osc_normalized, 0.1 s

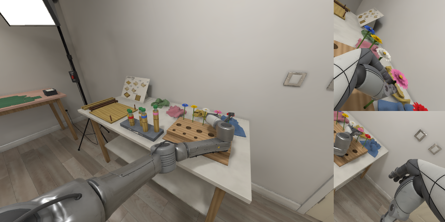R 413 -382 371, 0 0 -100, 100 0 0, 104, tips 9 -10 133, 25 112 135, 7 113 135, -11 113 131. L 896 -51 142, 91 -33 -25, -35 -94 -1, 0, tips 17 -40 135, 18 -55 136, 7 -48 72, -11 -44 64. Base. Head 21 27. Camera 141 30 522, 83 32 -45, 36 -93 0

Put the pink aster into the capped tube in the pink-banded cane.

[0.000, 0.000, 0.000, 0.000, 0.000, 0.000, -1.00, 0.000, 0.000, 0.000, 0.000, 0.000, 0.000, 0.000, 0.000, 0.000, 0.000, 0.000, 0.000, -0.008, 0.004, 0.000, 0.000, 0.000, 0.000, 1.00, 0.000, 0.000, 0.000, 0.000, 0.000, 0.000, 0.000, 0.000, 0.000, 0.000, 0.000, 0.000, 0.000, 0.000, 0.000, 0.000, 0.000]
